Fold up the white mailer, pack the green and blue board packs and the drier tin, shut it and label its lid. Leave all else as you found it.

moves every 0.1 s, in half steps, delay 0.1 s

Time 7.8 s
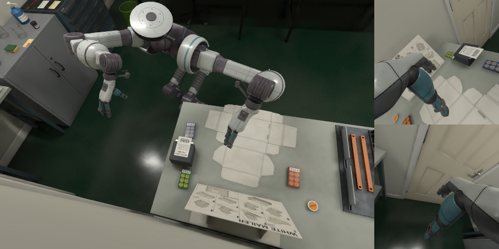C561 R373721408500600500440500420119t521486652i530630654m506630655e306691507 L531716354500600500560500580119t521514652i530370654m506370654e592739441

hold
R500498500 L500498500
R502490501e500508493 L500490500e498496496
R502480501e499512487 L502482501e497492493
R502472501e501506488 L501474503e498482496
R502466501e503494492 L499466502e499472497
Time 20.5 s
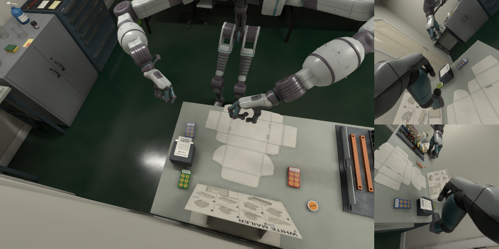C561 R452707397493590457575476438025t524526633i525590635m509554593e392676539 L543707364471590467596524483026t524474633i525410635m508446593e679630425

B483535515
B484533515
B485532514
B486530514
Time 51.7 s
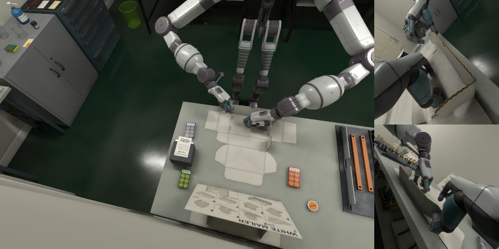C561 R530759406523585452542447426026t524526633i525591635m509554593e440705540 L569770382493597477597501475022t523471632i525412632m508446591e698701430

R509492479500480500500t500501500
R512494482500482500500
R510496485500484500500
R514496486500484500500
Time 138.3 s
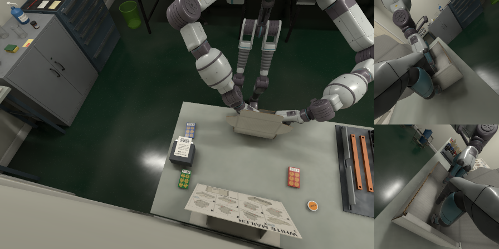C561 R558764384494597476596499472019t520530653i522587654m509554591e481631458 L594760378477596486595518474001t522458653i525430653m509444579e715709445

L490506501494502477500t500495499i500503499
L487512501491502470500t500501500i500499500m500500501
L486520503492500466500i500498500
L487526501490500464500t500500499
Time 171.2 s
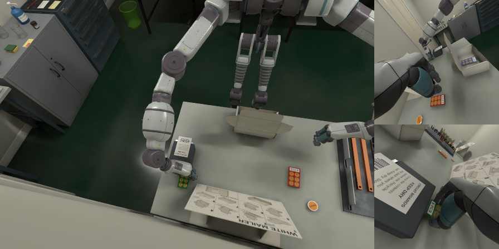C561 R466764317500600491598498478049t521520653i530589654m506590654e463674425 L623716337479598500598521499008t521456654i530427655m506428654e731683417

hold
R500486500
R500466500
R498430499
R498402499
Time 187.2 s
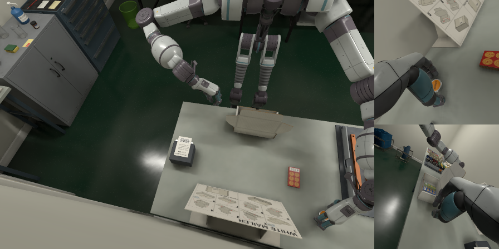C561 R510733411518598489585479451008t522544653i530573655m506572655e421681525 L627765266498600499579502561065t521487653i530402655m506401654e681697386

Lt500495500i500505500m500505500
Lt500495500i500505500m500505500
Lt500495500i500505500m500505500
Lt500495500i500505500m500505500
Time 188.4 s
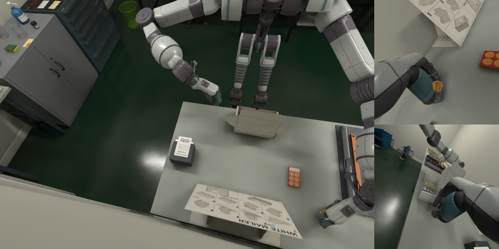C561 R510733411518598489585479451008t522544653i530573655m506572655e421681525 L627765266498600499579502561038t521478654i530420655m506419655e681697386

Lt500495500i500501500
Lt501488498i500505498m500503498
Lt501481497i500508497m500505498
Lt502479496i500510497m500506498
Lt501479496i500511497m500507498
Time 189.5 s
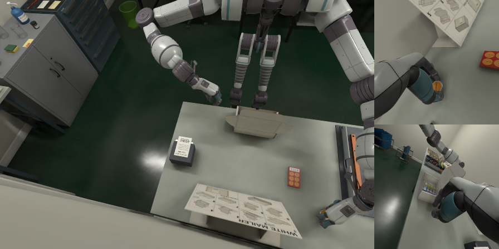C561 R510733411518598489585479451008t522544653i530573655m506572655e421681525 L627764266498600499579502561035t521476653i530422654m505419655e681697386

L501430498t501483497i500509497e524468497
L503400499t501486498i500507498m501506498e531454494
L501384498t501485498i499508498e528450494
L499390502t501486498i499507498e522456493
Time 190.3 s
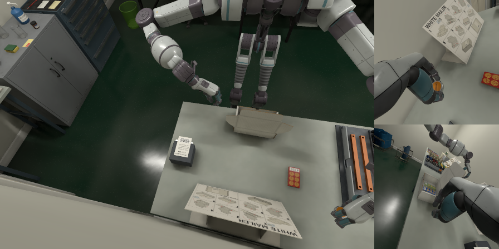C561 R510733411518598489585479451008t522544653i530573655m506572655e421681525 L627726267498600498580503560035t521476653i530421654m506419655e692680386

L526446580502504501500t501484497i500509497e583490541
L528474598502504501500t501482497i499510497m500507498e595500556
L529494608502506501500t501480496i499511497m500508497e597502564
L526502609502506501500e590500567
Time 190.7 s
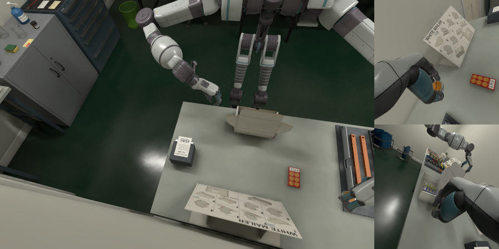C561 R510733411518598489584479451008t522544653i530573655m506572655e421681525 L632716285498600498581503558035t521476654i530422654m506419655e711679397

L522508611502506501500e583496567
L517508612
L511510613503504502500
L507514613503506502500
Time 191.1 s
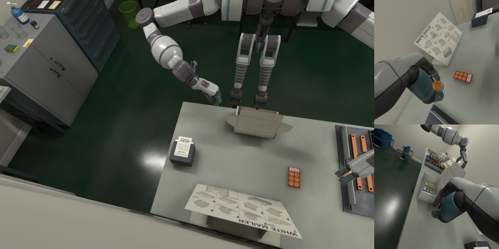C561 R510733411518598489584479451008t522544653i530573655m506572655e421681525 L636717311498600497584503555035t521476653i530421655m505419655e728678412

L507516613503506502500
L507514613503506499500e558474568
L505512611503506499500e553466564
L505514611e551466568
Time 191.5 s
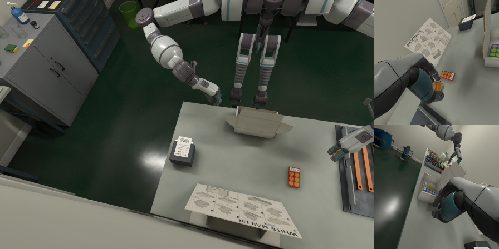C561 R510733411518598489584479451008t522544653i530573655m506572655e421681525 L636719331498600498585503552035t521476653i530421655m505419655e740672426

L505516611503506502500e547462567
L505514611
L502514612502506501500
L498516611502506501500
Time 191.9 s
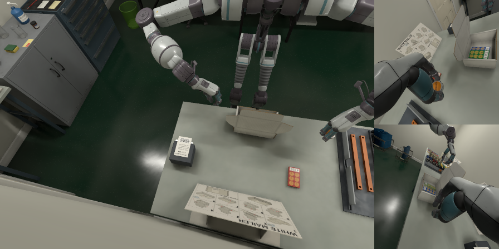C561 R510733411518598489584479451008t522544653i530573655m506572655e421681525 L637722355498600498587503549035t521476653i530421655m505419655e749664441

L481518605502506501500
L459520598
L432524577503504499500
L411526554502506501500
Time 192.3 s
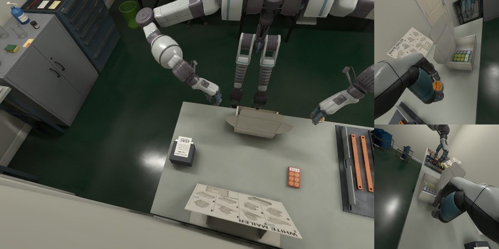C561 R510733411518598489585479451008t522544653i530573655m506572655e421681525 L631725376498600498589503546035t521476653i530421655m505419655e751662445

L398526538502506501500
L397524532502506501500e446576423
L395524531e438576420
L395524531500504500500e431576420
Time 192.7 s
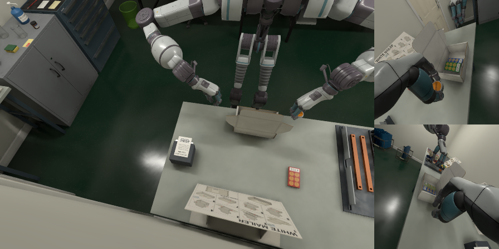C561 R510733411518598489585479451008t522544653i530573655m506572655e421681525 L610731384498600499590503543035t521476653i530421655m505419655e741677429

L394524533500506500500e421578423
L395522531e415578429
L395524531e409578435
L395526531499502502500e403576440
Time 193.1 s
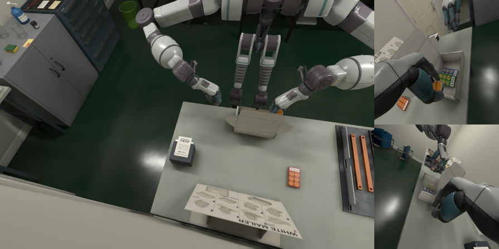C561 R510733411518598489585479451008t522544653i530573655m506572655e421681525 L587736390498600500592502540035t521476653i530421655m505419655e723694414

L395524531e398570444
L403522529e398562454
L439512519t500481496m501508497
L478504507
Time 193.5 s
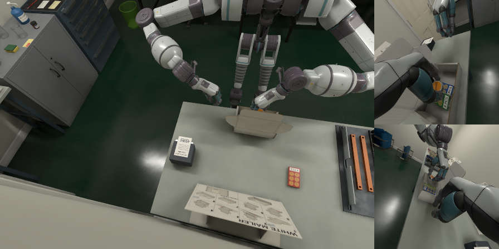C561 R509733411518598489585479451008t522544653i530573655m506572655e421681525 L565741396498600499592502539035t521476653i530421655m505419655e704706404

hold
L504500501
hold
hold
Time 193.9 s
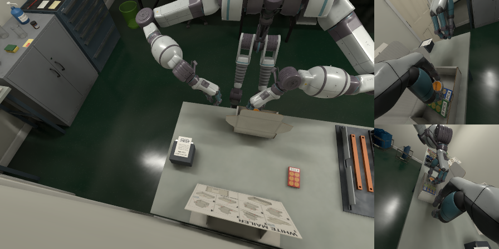C561 R510733411518598489585479451008t522544653i530573655m506572655e421681525 L566741396497600499592503539035t521476653i530421655m506419655e704707404

L499500497
hold
L501500498
hold
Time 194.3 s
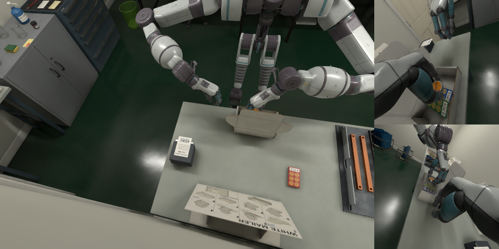C561 R510733411518598489585479451008t522544653i530573655m506572655e421681525 L565741396497600499592503539035t521476653i530421655m506419655e704706404

hold
hold
L496520495500488500500
L493540488501474498500
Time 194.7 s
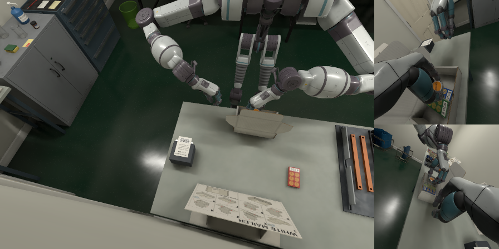C561 R510733411518598489585479451008t522544653i530573655m506572655e421681525 L565743395497600499591503542035t521476653i530421655m506419655e704708404

L492550487501470498500
L492550490498472499500
L494554494498478499500
L499558497498486499500
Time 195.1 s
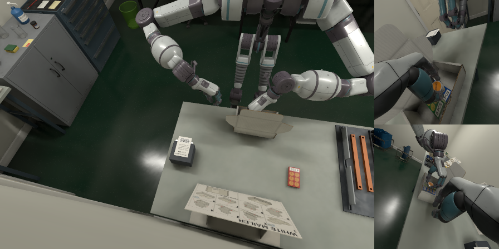C561 R510733411518598489585479451008t522544653i530573655m506572655e421681525 L564754393498600499581502559035t521476653i530421655m506419655e700717408

L500550500
L500536500499498502500t500485498i499508498m501506498e504510512
L500518500t500495499i500503499m500502499
Lt500501500i500499500m500499500
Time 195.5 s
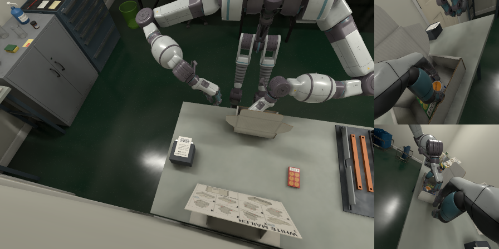C561 R510733411518598489585479451008t522544653i530573655m506572655e421681525 L564761393498600499579503561036t521476653i530421655m506419655e701720411

L500502500
L500502500i500499500m500499500
Lt500501500i500499500m500499500
Lt500503500i500497500m500497500
Lt500506500i500491500m500491500
Lt501507500i500487500m500489500
Li500490500m500492500
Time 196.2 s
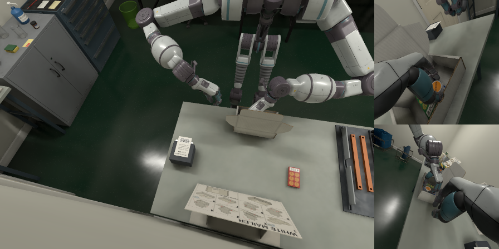C561 R510733411518598489585479451008t522544653i530573655m506572655e421681525 L564762393498600499579502561047t521480653i530414655m505412655e701720411

hold
Lt500498500i500499500
Lt500497500
Lt500497500
Lt500497500m500501500
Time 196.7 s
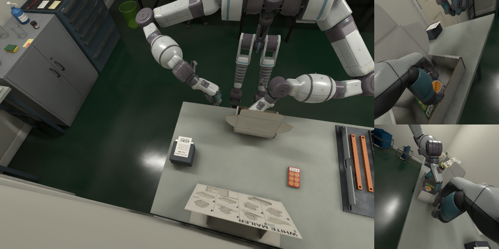C561 R510733411518598489585479451008t522544653i530573655m506572655e421681525 L564762393498600499579503561055t522481653i530406655m505406655e701720411

hold
Lt500497500
Rt500501500i500498500m500498500 L500496500
L500470500
Rt500506499i500496499m500497499 L499444502t499501500i500498500m500497500
Rt500501501i500499500m500500499 L501434506i500497500
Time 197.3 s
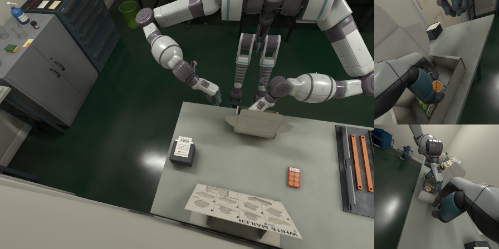C561 R510733411518598489585479451005t522545653i530571655m506570655e421681525 L564757393498600498579503561052t522479653i530406655m505407655e700718409

Rt500503499i500497499m500499499 L504438512t500501500
Rt500498500i500501500m500501500 L504440515e494476477
Rt500499500 L503444514
L502466508
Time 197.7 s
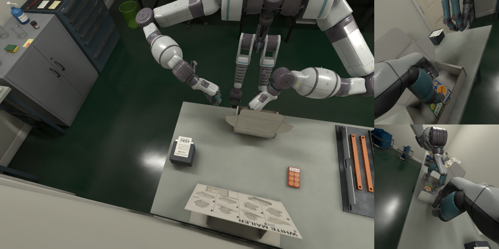C561 R510733411518598489585479451002t522547652i530569654m506570654e421681525 L565744396498600498579503561056t521480653i530404655m505404655e699714405

hold
hold
hold
B499500500
B492502500
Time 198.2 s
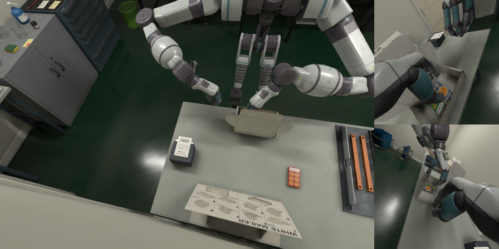C561 R510733411518598489585479451004t521546653i530570654m506570654e421681525 L565742396498600499579503561056t521480653i530404655m505404655e699713404

B479504500
R502498504500500500500 B464507500
R505494511 B451510500
B443512500
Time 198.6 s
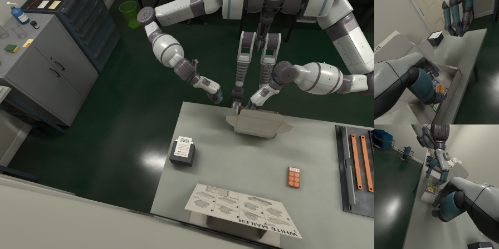C561 R514734420518598490584479451004t521546653i530570654m506570654e427682537 L569742405498600499579502561056t521480653i530404655m505404655e705713416

B441512500
B445512500
B453510500
B464507500
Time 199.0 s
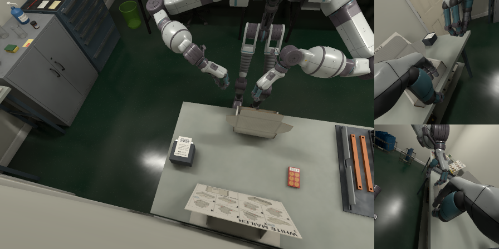C561 R525733444518598489585479451004t521546653i530570654m506570654e438681559 L580741429498600498579503561056t521480653i530404655m505404655e716713438

B479504501
hold
hold
hold
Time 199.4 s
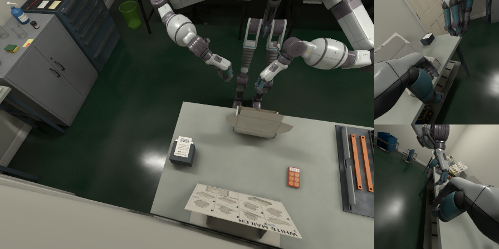C561 R529733451518598489585479451004t521546653i530570654m506570654e440681564 L584741436498600498579503561056t521480653i530404655m505404655e718713443

hold
hold
hold
hold
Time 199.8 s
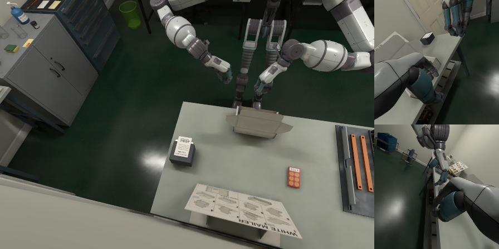C561 R528733450518598489585479451004t521546653i530570654m506570654e440682563 L583741435498600499579503561056t521480653i530404655m505404655e718713443

L499502497
hold
hold
R474504471498502492500 L477494477502494497500
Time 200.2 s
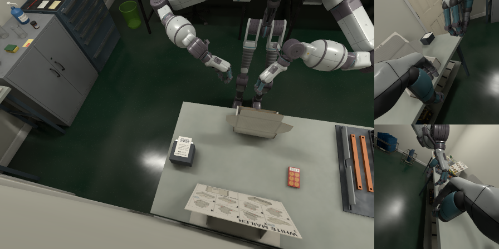C561 R528734449518598490585479451004t521546653i530570654m506570654e440682563 L583742435498600499579503561056t521480653i530404655m505404655e718713443

R448508437494502484500 L453488452503488495500t500504500i500497500m500496500
R444514407494502479500 L437486436506484494500t500507500i500493500m500492500
R457514395494502479500 L435490435507484493500t500508500i500493500
R471510389493504481500 L440494438504484493500e420496461
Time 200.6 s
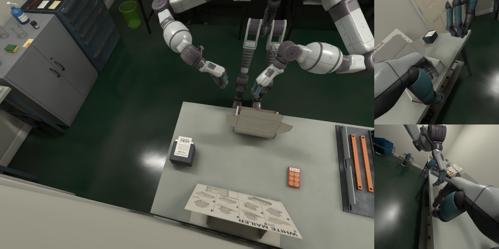C561 R520735435529595487581468451004t522546653i530570654m506570654e443694556 L574739425501600502573498568065t521485653i530399655m505399655e702714435

R474508391493504481500 L448502444503486495500
R474508394493504481500 L452516449503486495500
R473510393493504481500 L457534452503488495500
R471510389492504483500 L471556468
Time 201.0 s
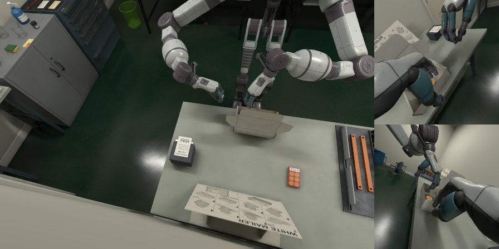C561 R515736412542589482574455451004t522546653i530570654m506570654e451709539 L564741413505600507565492575071t521488653i530396655m505396655e688715430

R471510389492504483500 L488574482
R474508391496504485500 L498576492e510526521
R482508394495504489500 L502570497e511522519
R503508398496504495500 L502560501e509522518
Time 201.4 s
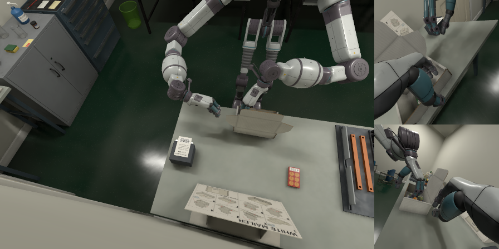C561 R510738389553582479567444451004t522546653i530570654m506570654e461717519 L561755409506600507564490576071t521488653i530396655m505396655e688720433

R529514409 L502554501e508522517
R567512439 L500542500e506516513
R588510472 L500532500e503512509
R565508496 L502530504i500497500m500498500
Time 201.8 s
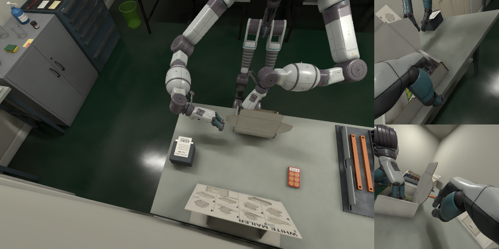C561 R520740373555581478565442451004t522546653i530570654m506570654e469720506 L560764409505600506564492576069t521488653i530399654m505398654e689723436

R524504499 Lm501497500
Li500496500m501497500
L502526501
Li500495501
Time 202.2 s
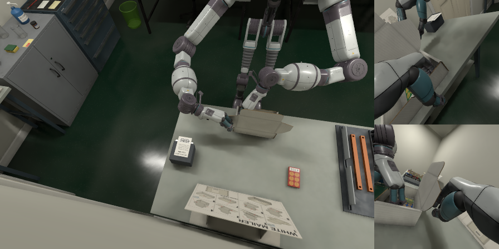C561 R525741374554581477566443451004t522546653i530570654m506570654e469721507 L560764409503600504564495577070t521489653i530399654m506397654e690724437

Lm500496501
R498502496 Li500494501
Li500494501
R496502495 Li500494501m500497502
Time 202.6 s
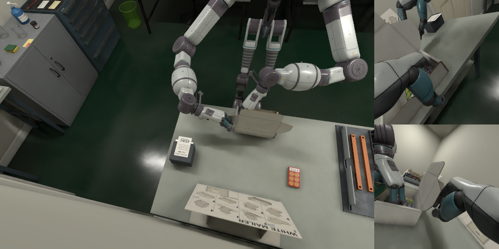C561 R525741374554581477566443451004t522546653i530570654m506570654e469721507 L560764409502600504564496576071t521489653i529398654m506396654e690724437

Li501493501
hold
hold
R500502522499502502500 Li501492500m500497501
R502502547495506504500
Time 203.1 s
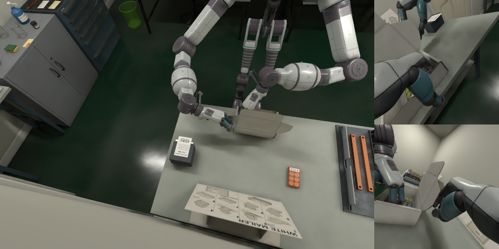C561 R526741375553581476566443451004t522546653i530570654m506570654e468721508 L560764409502600504564496576071t521489653i530398655m506396654e690724437

R508504560491508506500 Li501491500
R518502560487510508500
R534504549490516508500i500499500e476502575 Li501491500m499496501
R547504538495522504500e478496565 Li501490500
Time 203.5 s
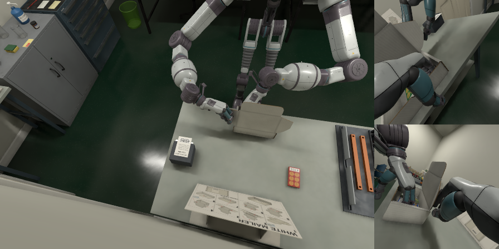C561 R528741387545582465564443449004t522546653i529571654m506570654e462721525 L561764409502600504564496576072t521489653i530398655m506396654e690724437

R559504523499526502500e483490544
R562504508500530500500
R556504492500530500500i501502501 Li501489500
R552504484500526500500e508510491
